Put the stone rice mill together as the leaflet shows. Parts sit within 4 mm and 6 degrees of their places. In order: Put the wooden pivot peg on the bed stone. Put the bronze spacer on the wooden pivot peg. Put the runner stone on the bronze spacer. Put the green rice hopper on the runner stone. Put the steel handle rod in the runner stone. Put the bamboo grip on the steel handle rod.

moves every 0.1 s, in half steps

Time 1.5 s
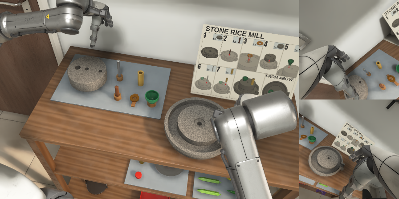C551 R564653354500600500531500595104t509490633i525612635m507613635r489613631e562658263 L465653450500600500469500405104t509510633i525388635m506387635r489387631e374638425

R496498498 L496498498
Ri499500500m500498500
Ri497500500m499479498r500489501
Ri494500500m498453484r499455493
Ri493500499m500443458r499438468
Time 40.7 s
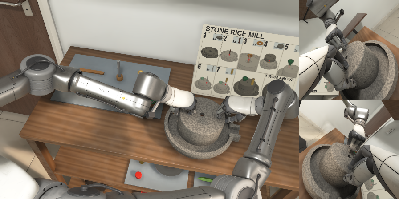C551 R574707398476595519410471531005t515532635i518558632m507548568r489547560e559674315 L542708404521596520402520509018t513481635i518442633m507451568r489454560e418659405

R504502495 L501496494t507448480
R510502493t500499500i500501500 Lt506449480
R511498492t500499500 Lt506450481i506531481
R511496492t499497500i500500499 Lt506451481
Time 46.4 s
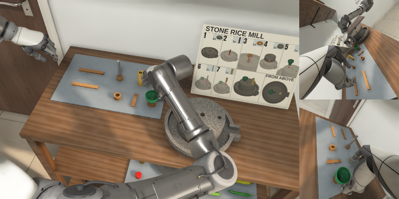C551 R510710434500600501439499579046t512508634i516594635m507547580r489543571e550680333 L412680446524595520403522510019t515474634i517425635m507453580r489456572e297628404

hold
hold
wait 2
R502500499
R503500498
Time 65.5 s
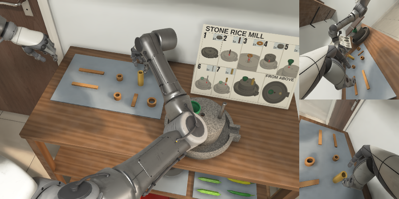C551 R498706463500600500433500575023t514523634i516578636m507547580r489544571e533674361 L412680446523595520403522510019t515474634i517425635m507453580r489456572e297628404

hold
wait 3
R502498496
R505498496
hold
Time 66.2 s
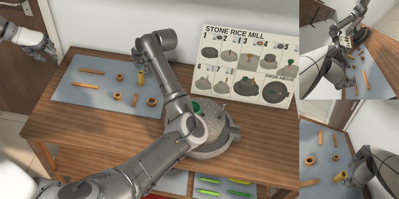C551 R498706463500600501433499575023t514523634i516578636m507547580r489544571e533674361 L412680446523595519403522510019t515474634i517425635m507453580r489456572e297628404

R500498497
hold
hold
R500506497
R500516497499502498500
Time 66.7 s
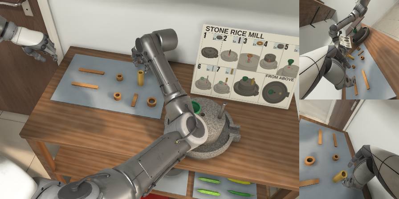C551 R498706463500600501433499575023t514523634i516578636m507547580r489544571e533674361 L412680446523595519403522510019t515474634i517425635m507453580r489456572e297628404

R499528496
R498536497t500502500i500499500
R500536497t501505500i500496500
R502528499t501506500i500495500
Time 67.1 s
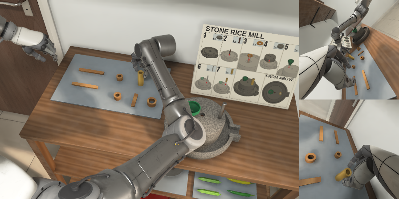C551 R498713462501600500434500575021t514525634i516577636m507547580r489544571e532677360 L412680446523595519403522510019t515474634i517425635m507453580r489456572e297628404

R500516497i500495500
Rt501504500i500495500
Rt501504500i500495500
Ri500494500
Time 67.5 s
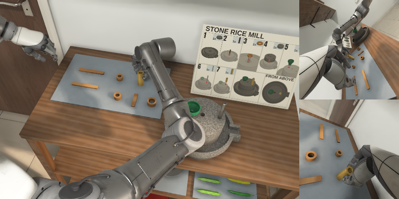C551 R498716462501600500434500575012t515531634i517572636m507547580r489544571e531679360 L412680446523595519403522510019t515474634i517425635m507453580r489456572e297628404

Rt500501499i500497499
Rt500507498i501492497m500500498r500500498
Rt501514496i502487496m500500496r500500497
R500488497t501516496i502486496r500500497
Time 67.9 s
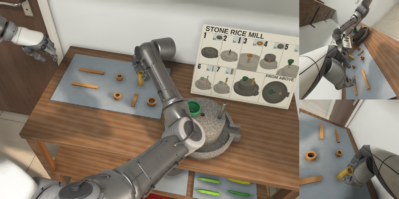C551 R498716462501600500434500575011t515531634i517569635m507547578r489544569e532679360 L412680446523595519403522510019t515474634i517425635m507453580r489456572e297628404

R500474497t501516496m500500497r500500497
R510452490t501515496i502486496m500500497r500500497
R522434479t501515496m500500497r500500497
R540426463t501515496m500500497r500500497
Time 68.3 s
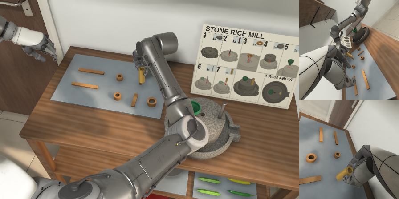C551 R500707461501600500434500575010t516532634i517569635m507547574r489544565e534675359 L412680446523595519403522510019t515474634i517425635m507453580r489456572e297628404

R557430449t501515496m500500497r500501497
R567438439t501515496m500500497r500501497
R572442435t501515496m500500497
R573446434t501515496m500501497r500501498
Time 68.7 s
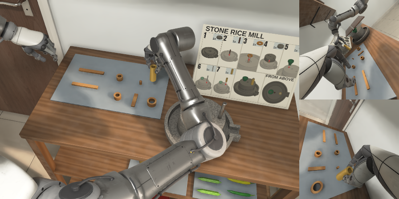C551 R513694449501600501434500575010t516532634i517569635m507547570r489545562e545670349 L412680446523595519403522510019t515474634i517425635m507453580r489456572e297628404

R575450433t501515496
R575452433t501514496r499502499
R575452433t501514496m500501499
R575452433t501514496
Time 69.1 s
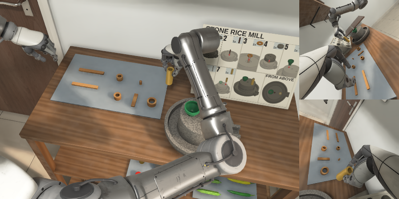C551 R529684436501600501434500575011t516532634i517569635m507548568r489547560e554664337 L412680446523595519403522510019t515474634i517425635m507453580r489456572e297628404

R575450433t501515496
R575450433t501515496
R575450433t501515496
R575452433t501514496
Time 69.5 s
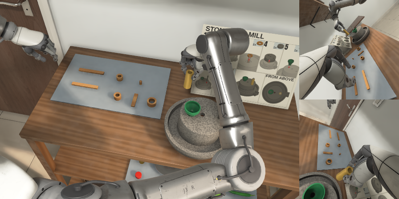C551 R544674422501600501434500575011t516532634i517569635m507549567r488547560e560658325 L412680446523595519403522510019t515474634i517425635m507453580r489456572e297628404

R575452433t501514496e519462451
R575454433t501515496
R576456432t501515496
R573466434t501515496
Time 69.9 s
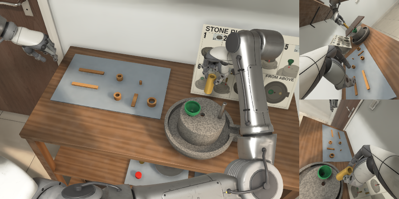C551 R560665408500600501434500575011t516532634i517569635m507549567r488547560e564651314 L412680446523595519403522510019t515474634i517425635m507453580r489456572e297628404

R568476438t501514496
R552494452t501514496
R530510470500498500500t501515496
R512514486t501515496
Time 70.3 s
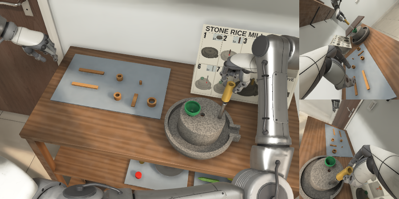C551 R571663399500600501434499575011t516532634i517569635m507549567r488547560e565648306 L413680446523595520403522510019t515474634i517425635m507453580r489456572e297628404

Rt501515496
Rt501514496
Rt501514496
Rt501515496
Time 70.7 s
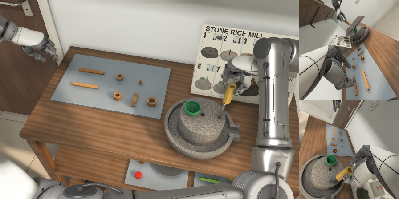C551 R572664398500600501434500575011t516532634i517569635m507549567r488547560e565649306 L413680446523595520403522510019t515474634i517425635m507453580r489456572e297628404

Rt501515496
Rt501515496
R494498499t501515496
Rt501515496
Rt501515496
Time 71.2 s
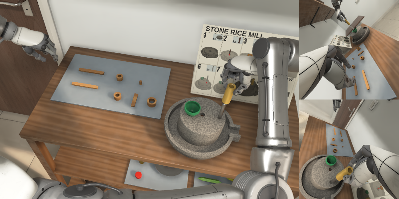C551 R571664398500600501434500575011t516532634i517569635m507549567r488547560e565649306 L413680446523595520403522510019t515474634i517425635m507453580r489456572e297628404

R499496498t501515496
Rt501515496
R497500500t501515496
R497510500t501515496
R497520500499500498500t501515496
R499520498t501515496
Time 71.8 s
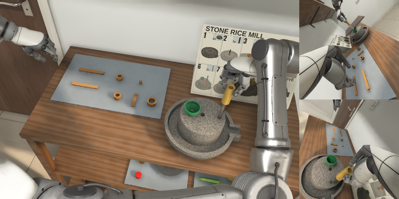C551 R571666399501600500433500575011t516532634i517569635m507549567r488547560e565650306 L413680446523595520403522510019t515474634i517425635m507453580r489456572e297628404

R499520498t501515496
R499528498t501515496
R498538497t501515496
R496548498t501515496
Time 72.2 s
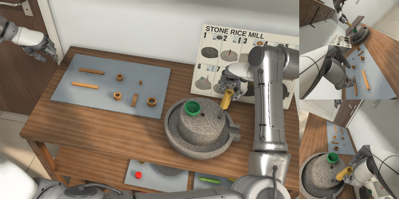C551 R571673398501600500434501575011t516532634i517569635m507549567r488547560e565653304 L413680446523595520403522510019t515474634i517425635m507453580r489456572e297628404

R496552498t501515496
R497554500t501515496
R499552498t502515496
R499544498t502515496
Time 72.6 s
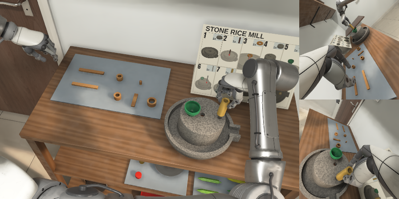C551 R571684399501600500434501575011t516532634i517569635m507549567r488547560e565658302 L413680446523595519403522510019t515474634i517425635m507453580r489456572e297628404

R498530497t502515496
R496514498t502515496
Rt502515496
Rt502515496
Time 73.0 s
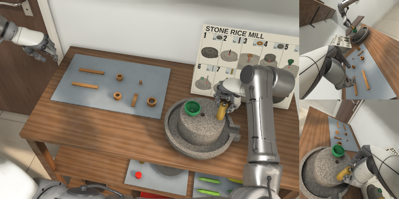C551 R571689398501600500434501575011t516532634i517569635m507549567r488547560e565660302 L413680446523595520403522510019t515474634i517425635m507453580r489456572e297628404

Rt502515496
Rt501513496i501487496
R499498498t501506499i501494499
R499500498t500499500i501500500e500498503
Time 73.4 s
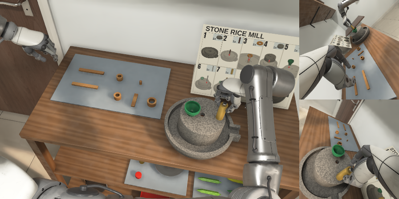C551 R571689399501600500434501575012t515532634i517570636m507549567r488547560e565660302 L413680446523595520403522510019t515474634i517425635m507453580r489456572e297628404

Ri501501500e500498503
Ri500501500
Rt500499500
Rt500498500i500502500
Rt499494500i500506500m500499502r500499502
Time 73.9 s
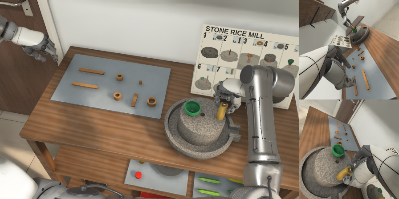C551 R571689399501600500434501575016t515529634i517573636m507549567r488547560e565660301 L413680446523595519403522510019t515474634i517425635m507453580r489456572e297628404

Rt499493500i499507500m500499506r500498505
Rt499495500i499504500m500499506r500499506
Rm500500507r501499506
R499486498m500500506r501499505
